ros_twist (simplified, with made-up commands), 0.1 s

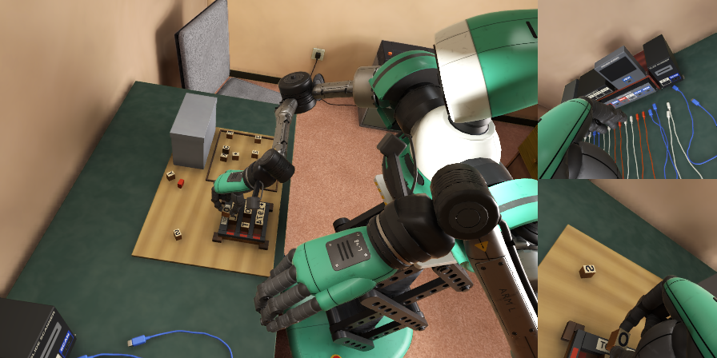R 482 -103 94, 1 0 -100, 88 -47 1, 7, tips 15 30 124, 16 60 126, 7 44 67, -10 40 60, -21 40 54. L 438 301 449, 0 0 -100, -100 0 0, 96, tips 15 12 123, 21 -106 124, 4 -106 125, -13 -107 122, -28 -104 102. Base. Camera 583 498 902, -21 -64 -74, -98 18 12

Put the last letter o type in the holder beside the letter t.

right_twist: {linear: {x: -0.135, y: 0.109, z: -0.021}, angular: {x: 0.01, y: 0.00, z: 0.57}}
right_gripper: {position: 0.000}
right_thumb: {thumb_x: 0.000, thumb_y: 0.000, thumb_z: 0.000}
right_index: {index_x: 0.000, index_y: 0.000, index_z: 0.000}
right_middle: {middle_x: 0.000, middle_y: 0.000, middle_z: 0.000}
right_ring: {ring_x: 0.000, ring_y: 0.000, ring_z: 0.000}
right_little: {little_x: 0.000, little_y: 0.000, little_z: 0.000}
left_twist: {linear: {x: 0.000, y: 0.000, z: 0.000}, angular: {x: 0.00, y: 0.00, z: 0.00}}
left_gripper: {position: 0.096}
left_thumb: {thumb_x: 0.000, thumb_y: 0.000, thumb_z: 0.000}
left_index: {index_x: 0.000, index_y: 0.000, index_z: 0.000}
left_middle: {middle_x: 0.000, middle_y: 0.000, middle_z: 0.000}
left_ring: {ring_x: 0.000, ring_y: 0.000, ring_z: 0.000}
left_little: {little_x: 0.000, little_y: 0.000, little_z: 0.000}
cmd_vel: {linear: {x: 0.000, y: 0.000}, angular: {z: 0.00}}
